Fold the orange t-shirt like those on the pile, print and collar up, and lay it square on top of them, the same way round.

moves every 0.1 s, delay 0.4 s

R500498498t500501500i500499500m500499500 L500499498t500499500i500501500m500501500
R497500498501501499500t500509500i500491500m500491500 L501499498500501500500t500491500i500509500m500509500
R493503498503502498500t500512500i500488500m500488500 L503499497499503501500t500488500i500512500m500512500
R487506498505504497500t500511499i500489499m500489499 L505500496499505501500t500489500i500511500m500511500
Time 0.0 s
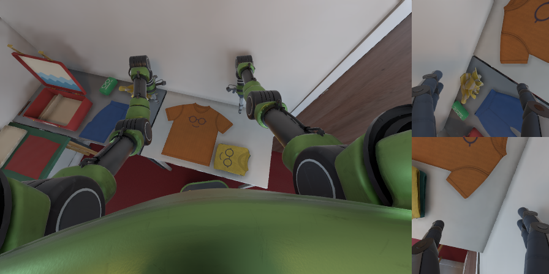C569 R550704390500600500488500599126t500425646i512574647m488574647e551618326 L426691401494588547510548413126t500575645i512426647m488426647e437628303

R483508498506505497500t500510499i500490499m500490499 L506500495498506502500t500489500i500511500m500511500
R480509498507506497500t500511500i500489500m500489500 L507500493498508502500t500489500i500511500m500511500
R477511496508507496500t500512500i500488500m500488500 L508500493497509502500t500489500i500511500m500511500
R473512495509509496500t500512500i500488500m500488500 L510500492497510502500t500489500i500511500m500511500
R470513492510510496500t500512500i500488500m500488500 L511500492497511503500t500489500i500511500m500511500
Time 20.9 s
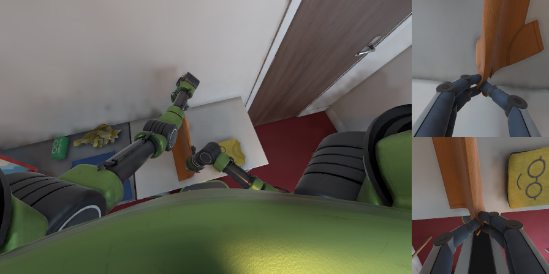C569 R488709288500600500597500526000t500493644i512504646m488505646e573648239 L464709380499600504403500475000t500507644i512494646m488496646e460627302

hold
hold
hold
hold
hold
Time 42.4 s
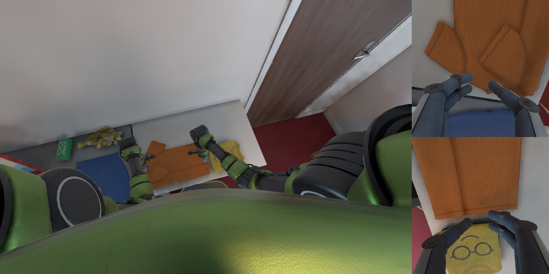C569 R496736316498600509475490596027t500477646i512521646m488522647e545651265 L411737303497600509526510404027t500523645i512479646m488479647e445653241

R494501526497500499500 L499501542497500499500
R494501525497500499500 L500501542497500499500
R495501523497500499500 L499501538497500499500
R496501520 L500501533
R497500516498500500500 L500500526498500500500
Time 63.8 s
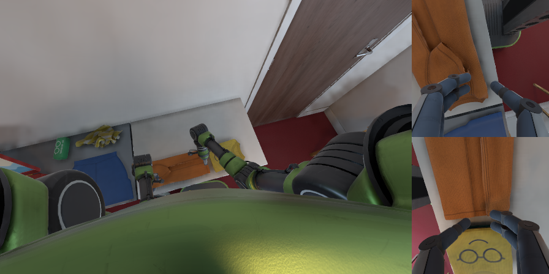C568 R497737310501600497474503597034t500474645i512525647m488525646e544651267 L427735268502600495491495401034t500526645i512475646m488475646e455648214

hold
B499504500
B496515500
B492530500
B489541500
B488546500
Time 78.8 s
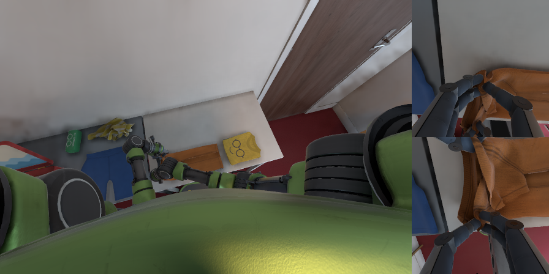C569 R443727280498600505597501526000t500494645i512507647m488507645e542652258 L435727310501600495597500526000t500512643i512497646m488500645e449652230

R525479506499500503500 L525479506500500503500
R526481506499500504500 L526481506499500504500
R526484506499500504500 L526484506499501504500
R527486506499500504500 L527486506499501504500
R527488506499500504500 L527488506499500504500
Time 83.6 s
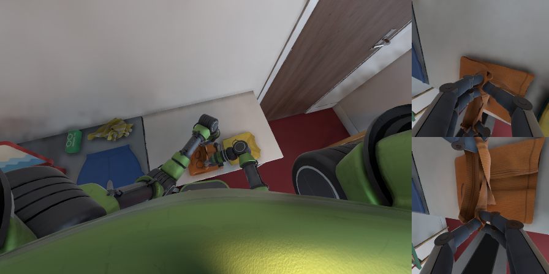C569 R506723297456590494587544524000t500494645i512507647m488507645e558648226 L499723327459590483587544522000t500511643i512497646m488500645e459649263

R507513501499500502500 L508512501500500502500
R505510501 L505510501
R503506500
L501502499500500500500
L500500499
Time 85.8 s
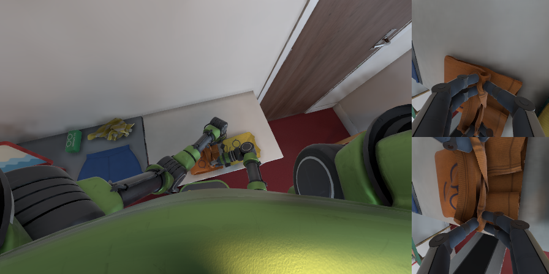C569 R514734298451587492584549524021t500481645i512518646m488519646e553650232 L506734328454587483585549521021t500520645i512482646m488482646e467645270

R505500500503500491500m500499500 L505501501503500491500
R506500501503500490500 L505501501503500490500
R507500501503500490500 L506500501503500490500
R507500501502500491500 L507500501502500491500
R507500501502501492500 L507500501502500492500
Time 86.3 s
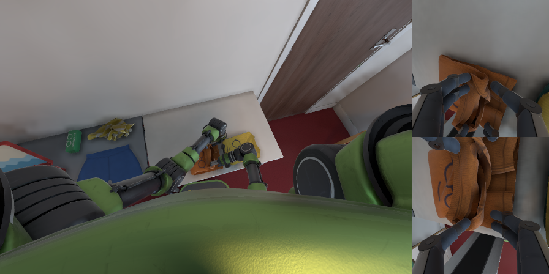C569 R516734298458591494588542525034t500474645i512525646m488525647e554649229 L508734328461591484588542522035t500526645i512474647m488474646e464646268

R506500501502501493500 L506499502502500493500
R505500501502500495500 L505499500502499495500
R503500500501500497500 L503500500501500497500
L501500499
hold
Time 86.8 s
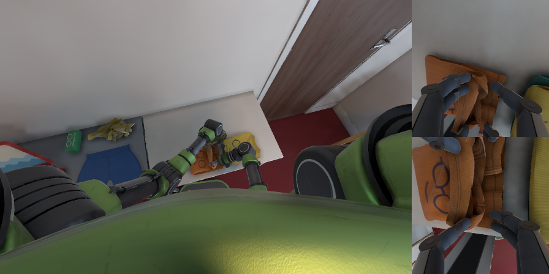C569 R519735299471596498592528525034t500474645i512525646m488525647e555649227 L511735329474596488593528524035t500526645i512475647m488474646e462648266

hold
hold
hold
R499499499
hold
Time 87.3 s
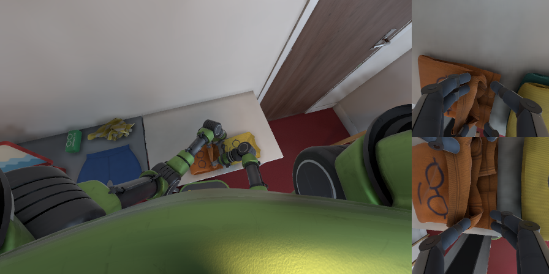C569 R520735299475597499593525526034t500474645i512525646m488525647e556649226 L512735330477597489594525524035t500526645i512475647m488474646e461648265

R499499499
R499499499
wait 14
R501500499501500498500 L501499499501499498500
R502500500501500497500 L502499499501499497500
R504500500501500495500 L504499499501500495500
R505500501502500494500 L506499500502500494500
R506500501502500492500 L507500501502500492500
R507500502502500491500 L508500501502499491500
R508500502502500491500 L509500500502499491500
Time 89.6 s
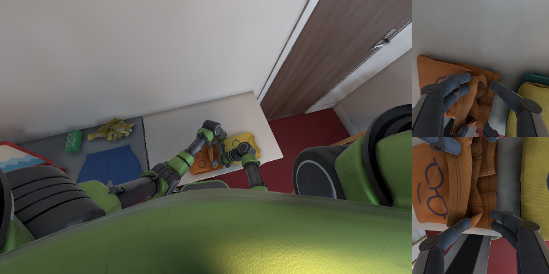C569 R521735299477597500594523526034t500474645i512525646m488525647e556648226 L513735330479597489594523525035t500526645i512475647m488474646e461648264

R509500502503500491500 L509500500503500491500
R509499502503500490500 L509500501503500490500
R509499502503500490500 L509499501503500490500
R509499502502500491500 L509499502502499491500
R509499502502501492500 L509499502502499492500
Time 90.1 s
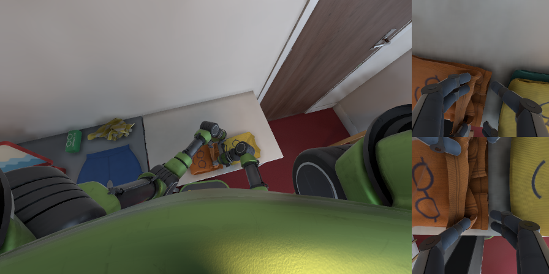C569 R524735301489599502596510526034t500474645i512525646m488525647e558648225 L517735330491599492596510526035t500526645i512475647m488474646e459649263

R509499502502501493500 L509499502502499493500
R510499502502500493500 L509499501502500493500
R510499501502500493500 L509499501502500493500
R510499501502500493500 L509499501502500493500
R508499501502500494500 L509499502502500494500
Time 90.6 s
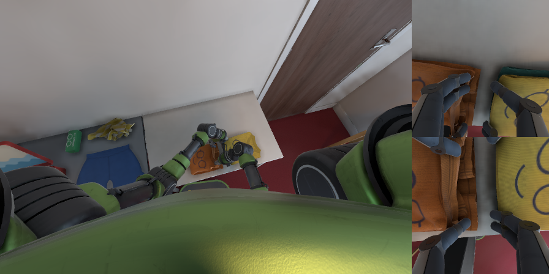C569 R528735302501600505597497526034t500474645i512525646m488525647e560648224 L521735332504600495596498526035t500526645i512475647m488474646e458649262

R507499502502500495500 L508499501502500495500
R506499501501500496500 L506499501501500496500
R505499500501500497500 L505499500501500496500
hold
hold
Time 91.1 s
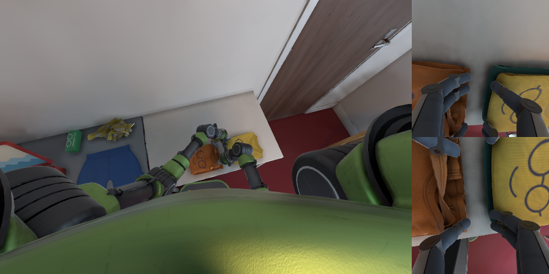C569 R533735303512599509596486525034t500474645i512525646m488525646e561647224 L525735333515599498596486526034t500526645i512475647m488474646e457649262

R500500499500500499500
hold
hold
hold
hold
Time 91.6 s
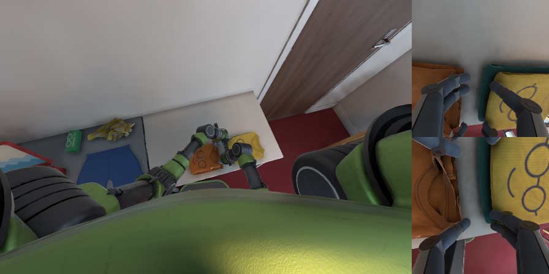C569 R535734304515598510595483525034t500474645i512525646m488525646e561647223 L527734333519598499595482526034t500526645i512475647m488474646e457649262

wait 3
R499498499t500496500i500504500m500504500 L500498499500500501500t500504500i500496500m500497500
R498495499t500494500i500506500m500507500 L499496499t500506500i500494500m500495500
R497493499500500501500 L499493499500500502500
R497491499m500503500 L498491499499500502500
R497490499 L498489499499500503500
R498489499 L497489499499500504500
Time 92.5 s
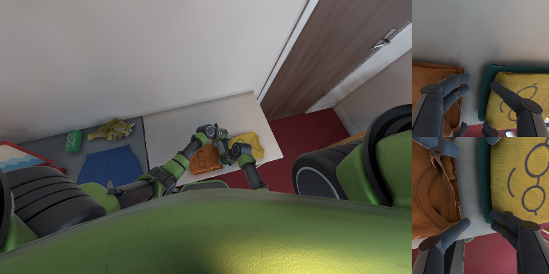C569 R535734304516598510595482525040t500471645i512528646m488528646e561647223 L527734333518598499595483526040t500529645i512472647m488472646e457649262

R498489499500500501500 L497489499500500504500
R499489500500499501500 L496489498499500504500
R503490502501495499500 L496489498499500504500
R508492504501491498500 L495489498
R514493506502489497500 L493490498499501503500
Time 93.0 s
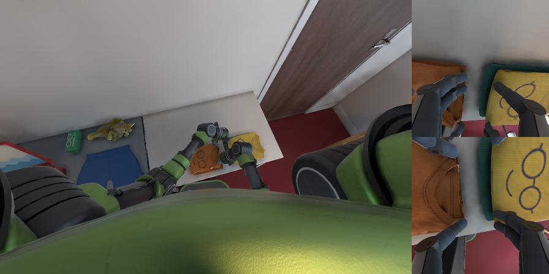C569 R534730304515598509595483525045t500468645i512531646m488531646e561647222 L526730333513599498596488526046t500532645i512469647m488469646e457650261

R519493508502489497500 L491490498499501503500
R525493510502488496500 L490490498499500503500
R529493511502488496500 L490490497500500503500
R533494512502488496500 L490492496500500503500
R535495513502489496500 L490492497499500503500
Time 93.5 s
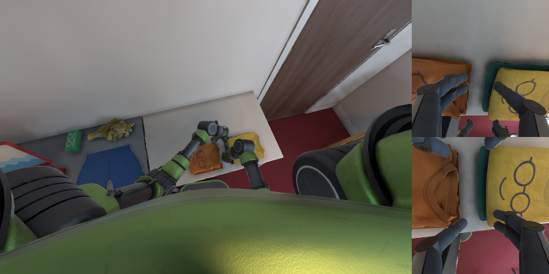C569 R538726306515598513591481536045t500468645i512531646m488531646e559647222 L524726332508600497596493526046t500532645i512469647m488469646e456650260

R536496514502489496500 L491493497499500503500
R535496514502488496500 L492494498499500503500
R533497513501487496500 L492495497
R532498513500486496500 L493496498500500502500
R532500514499485497500 L493497498
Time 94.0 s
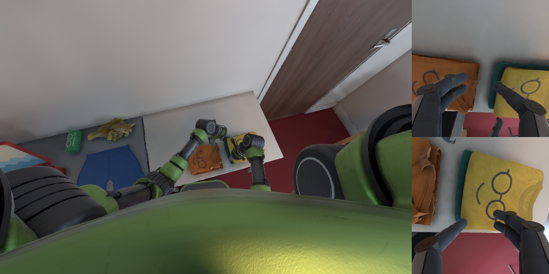C569 R551724311517597518583475550046t500468645i512531646m488531646e554648225 L520722332504600496597497526046t500532645i512469647m488469646e455651258

R533500516498484497500 L494498498
R535501516497484497500 L494498498
R536501517497484497500 L495498498
R537501518497484497500 L495498498
R537501518497483497500 L495498498
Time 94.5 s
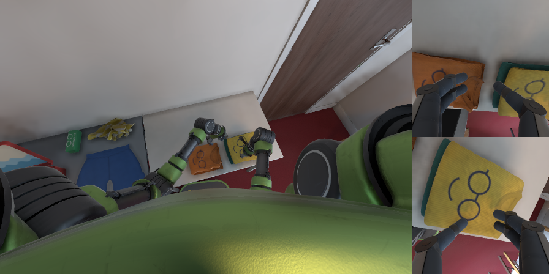C569 R567724319517596523568472567046t500468645i512531646m488531646e549651235 L516721331501600495597500526046t500532645i512469647m488469646e454651257

R535502518497483497500 L495498498
R534503517497483497500 L496498498
R531503516497483497500 L496498498
R528503514497483497500 L496499498
R523503512497483497500 L496499498
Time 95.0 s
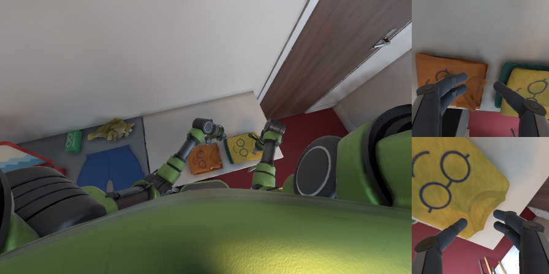C569 R583725327515596523548473584046t500468645i512531646m488531646e552653249 L514720330501600495597500526046t500532645i512469647m488469646e453651255

R518503510497484498500 L496499498
R512504507496485499500 L497499498
R509505505494487500500 L497500498
R506506504493488501500
R505507504493489502500 L497499499
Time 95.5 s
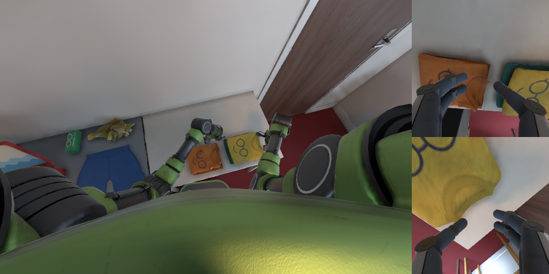C569 R595727333512597522523476594046t500468645i512531646m488531646e557652260 L513720330501600495597500526046t500532645i512469647m488469646e452651254

R504508503492490503500 L497499499
R504510503492490503500
R503511502492490503500
R502512502493490503500 L498499499
R501511502494491503500
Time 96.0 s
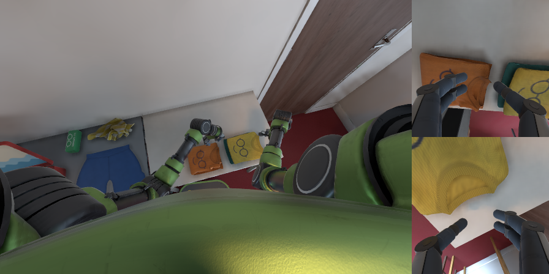C569 R598730335507599514506486599046t500468645i512531646m488531646e561651268 L512720330501600495597500526046t500532645i512469647m488469646e451652253

R501510501494493502500
R500508500495494501500
R500506500496496501500
R499503499498497501500
hold
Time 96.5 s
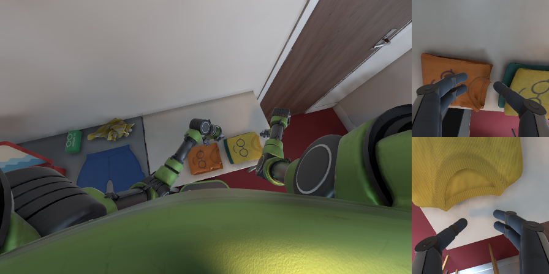C569 R599735336501600504492497600046t500468645i512531646m488531646e564649277 L511720330501600495597500526046t500532645i512469647m488469646e451652253

hold
hold
R499499498
R498499498
R496499498
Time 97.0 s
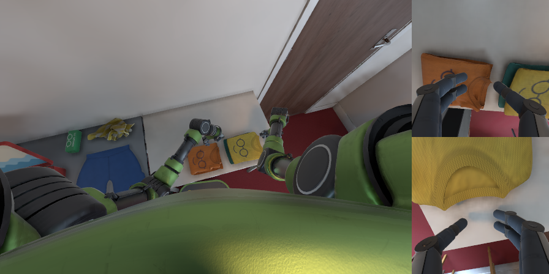C569 R599737336499600500488500599046t500468645i512531646m488531646e566648280 L511720330501600495597500526046t500532645i512469647m488469646e451652253

R495499499
R493499498
R493499498
R492499498
R492499498
R492499498
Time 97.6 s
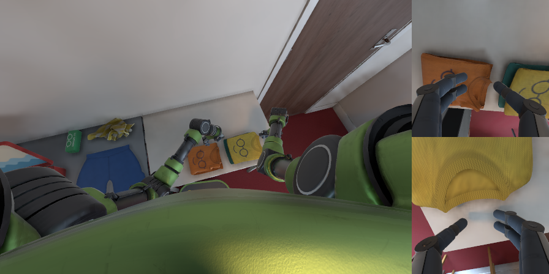C569 R598737336500600500488500599046t500468645i512531646m488531646e565648279 L511720330501600495597500526046t500532645i512469647m488469646e451652253

R492499497
R492499497
R492499497500500499500
R492499498
R492499498
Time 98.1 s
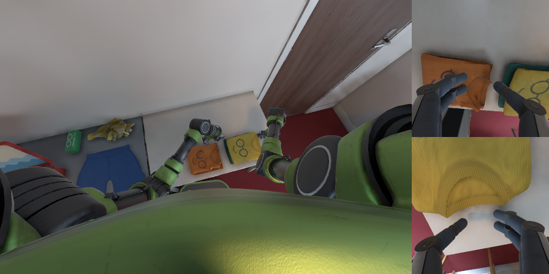C569 R595737335500600500488500599046t500468645i512531646m488531646e563649278 L511720330501600495597500526046t500532645i512469647m488469646e451652253

R492499498
R492500498
R492500498
R493499498
R494499498
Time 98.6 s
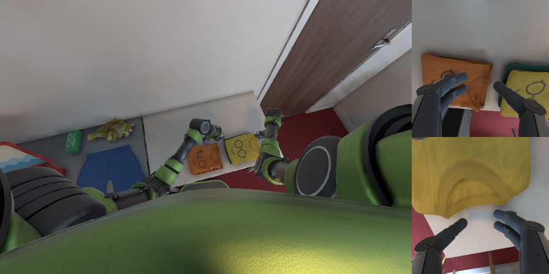C569 R592737335500600500488500599046t500468645i512531646m488531646e562649276 L511720330501600495597500526046t500532645i512469647m488469646e451652253

hold
R497499499
hold
R499499499
hold
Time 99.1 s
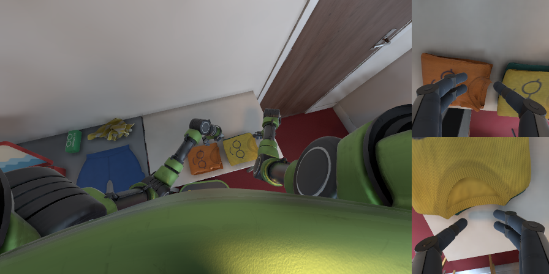C569 R589737334500600500488500599046t500468645i512531646m488531646e561650275 L511720330501600495597500526046t500532645i512469647m488469646e451652253

hold
R502498499t500504499i500497499m500497499 Lt500498500i500502500m500502500
R503498500501501500500t500514497i500490498m500490498 L499500498t500490498i500508499m500508499
R505496500502501499500t500501500i500499500m500499500 Lt500496499i500504499m500503499
R506495500503502499500 Lt500501500i500499500m500499500
R506493499503503498500 L498500499i500497501m500497501
R505491498504504498500 Lt500503501
R502487497506508498500 L497500498
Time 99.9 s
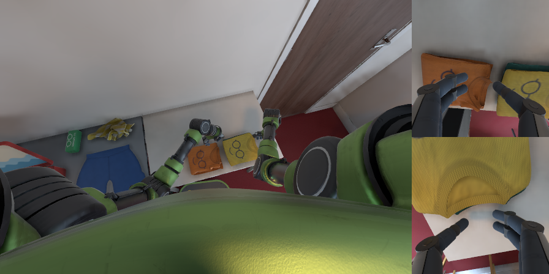C569 R590737334500600501489500599032t500476644i512526645m488526645e561650275 L511720329501600495597500526036t500527644i512473646m488474646e451652253

R498483495509512498500 L496501497
R495480494510515497500 L495501497
R493479493510515497500 L494502497
R492481492510516498500 L494502497500501500500
R490485492509516499500 L495502497
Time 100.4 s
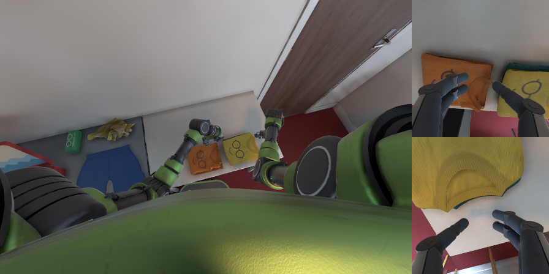C569 R592733334503600507496493600041t500470645i512529646m488529646e560651269 L511720329501600495597500526042t500530645i512471647m488471647e451652252

R488489491506517500500 L496502498
R484492490504517501500 L497501498
R479493488502517502500 L497501498
R475494485502517503500 L497501498
R470494483502517504500 L497502498
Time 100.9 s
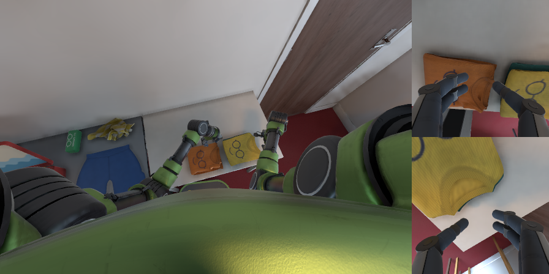C569 R589725332510598520519479596042t500470645i512529646m488529646e555653258 L509721329501600495597500525042t500530645i512471647m488471647e450652252

R467495482502517504500
R464495481502518504500 L498501499
R462496481502518503500 L498501499
R461496481502517503500 L498502499
R461497481502517504500 L498502499
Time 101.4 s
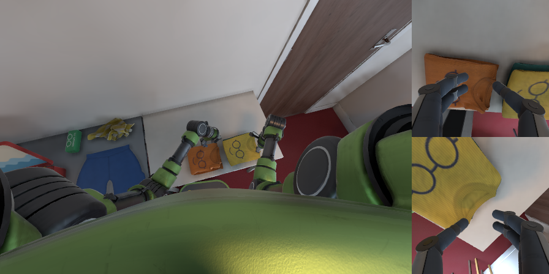C569 R579723326512597520544476587042t500470645i512529646m488529646e552652248 L508722328501600495597500525042t500530645i512471647m488471647e450652251

R461498481502517504500 L498502498
R461498481502517504500 L498501498
R462499482501516504500 L497502498
R463499483500515504500
R463500483498513505500 L497502499
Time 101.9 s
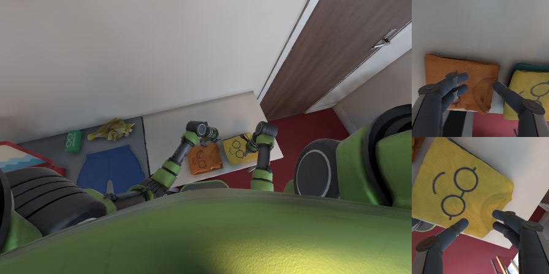C569 R563721319513597520566477571042t500470645i512529646m488529646e551651235 L507723328501600495597500525042t500530645i512471647m488471647e450652251

R462500483497512506500 L498502499
R460501483497511506500 L498503498
R459501482497511506500 L498503498
R459501482497511506500 L497503498
R460501483497511506500 L497503498
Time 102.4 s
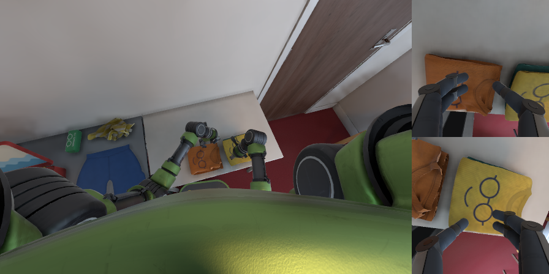C569 R546721311512598517582481554042t500470645i512529646m488529646e555648226 L506724328501600495597500525042t500530645i512471647m488471647e449652251

R462502484497510506500 L497503498
R465503485497510506500 L497504498
R469504487497510506500 L497504498
R472504489497510506500 L497504498
R477505492497508505500 L497504498
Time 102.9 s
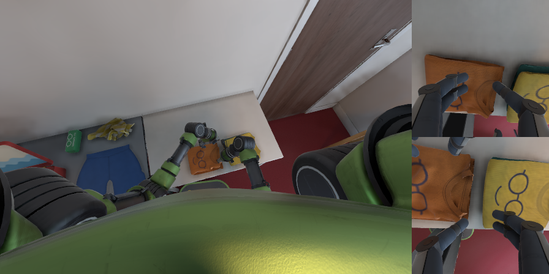C569 R528722304506599510591490540042t500470645i512529646m488529646e563647223 L505725328501600495597500525042t500530645i512471647m488471647e449652250

R480507494 L497505498
R484509495 L497506498
R486512495500501501500 L498506498
R489513496 L498506498
R492513497 L498506498
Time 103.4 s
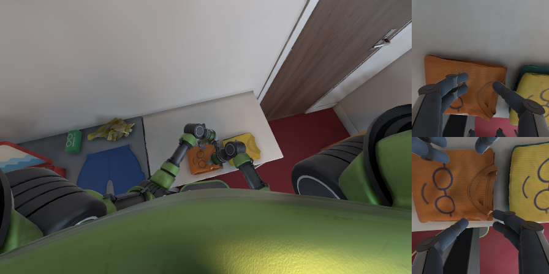C569 R515724299500600505596499527042t500470645i512529646m488529646e568647225 L504727327501600495597500525042t500530645i512471647m488471647e449652250

R495510498 L498505498
R497508499 L498503499
R498505499
hold
L500500499
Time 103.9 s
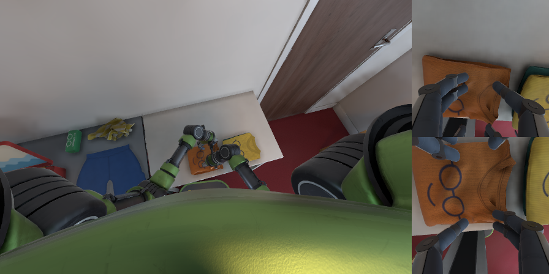C569 R510729298499600505597500526042t500470645i512529646m488529646e569648228 L503730326501600495597500525042t500530645i512471647m488471647e449652250

hold
hold
hold
R500501499 L500501499
R500503499 L500503499
R501506498 L501506500
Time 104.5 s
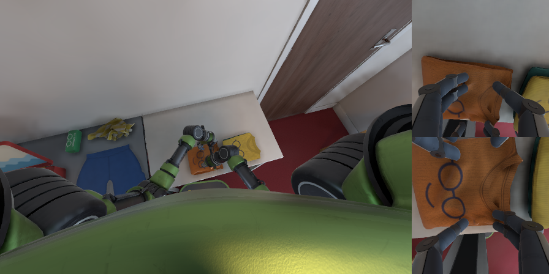C569 R509731298499600505597500526042t500470645i512529646m488529646e569648229 L503731326501600495597500525042t500530645i512471647m488471647e449652250

R501508498 L502507500
R502509498 L503508500500499500500
R503508499 L504508500
R504507499 L505507501
R504506499 L505505501
R505506499 L505505500
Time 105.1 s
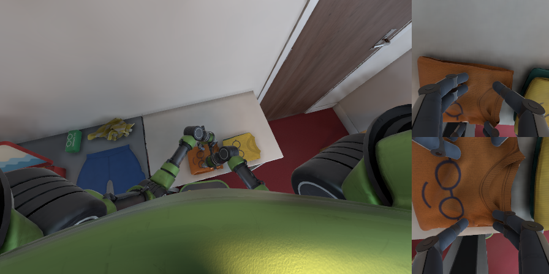C569 R510734297499600505597500526042t500470645i512529646m488529646e569648229 L503734327501600495597500526042t500530645i512471647m488471647e449652251

R506505500 L506504500
R508503501 L507503501500500499500
R509502501 L508502502
R510502501 L508502502
R510502500 L508501501
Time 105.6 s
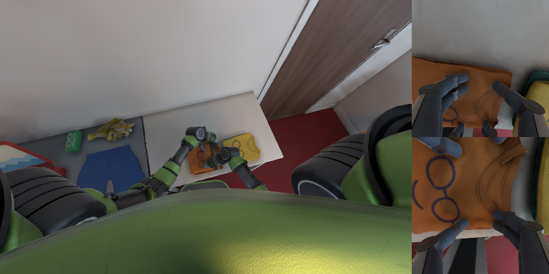C569 R512737297499600505597500526042t500470645i512529646m488529646e568648229 L506736327501600495597500526042t500530645i512471647m488471647e451652253

R509501500 L507501501
R507500500 L505500500
hold
hold
hold
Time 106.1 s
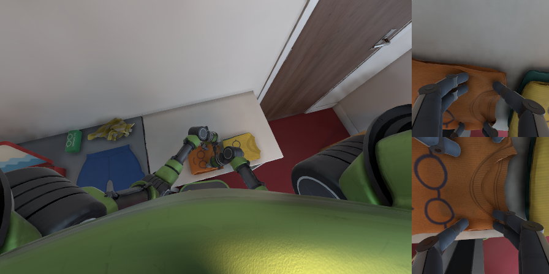C569 R516738298499600505597500526042t500470645i512529646m488529646e566648227 L509737328502600495597500526042t500530645i512471647m488471647e452651256

hold
hold
R500500500
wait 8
R500501499 L501501499
R501503499 L501504499
R501505499 L502506499
R501506500 L502507500
R501507500 L502508500
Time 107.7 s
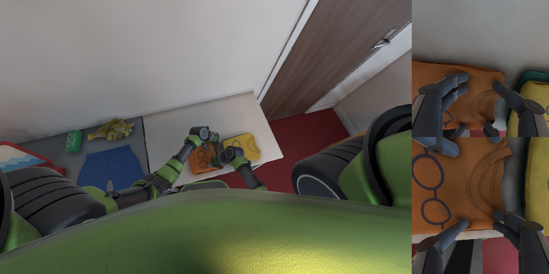C569 R517738298499600505597500526042t500470645i512529646m488529646e565648227 L510737328502600495597500526042t500530645i512471647m488471647e453651256

R502507500 L501507499
R502506499 L500507498500501501500
R501503499t500500501 L500504499
Ri500500501m500501501 L500503499
L500502499
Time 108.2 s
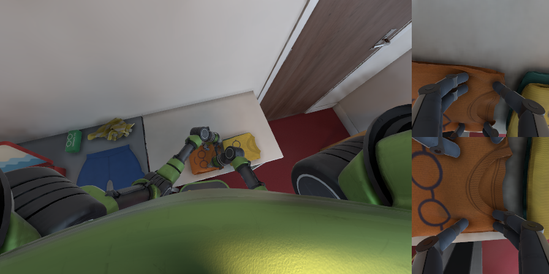C569 R518740299499600505597500526042t500470645i512529646m488529646e564648228 L511740329502600495597500526042t500530645i512471647m488471647e454651258

hold
Rm500501501 Li500501499
hold
R501502499i500501500m500502501 Lt500500501i500501500
hold
